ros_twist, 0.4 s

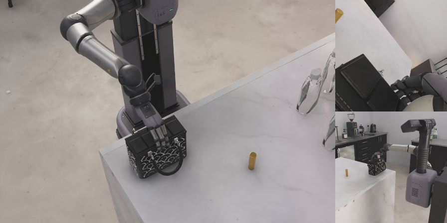R 630 -325 1088, 16 0 -99, 99 0 16, 81, tips 12 -11 103, 18 88 104, 3 85 105, -10 85 103. Camera 1461 -714 2324, -56 29 -77, 51 86 -5

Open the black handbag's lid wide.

twist: {linear: {x: -0.036, y: -0.008, z: 0.117}, angular: {x: 0.00, y: 0.13, z: 0.00}}
gripper: {position: 0.081}
thumb: {thumb_x: -0.005, thumb_y: -0.029, thumb_z: -0.016}
index: {index_x: 0.000, index_y: 0.031, index_z: -0.019}
middle: {middle_x: 0.000, middle_y: 0.037, middle_z: -0.017}
ring: {ring_x: 0.000, ring_y: 0.038, ring_z: -0.017}
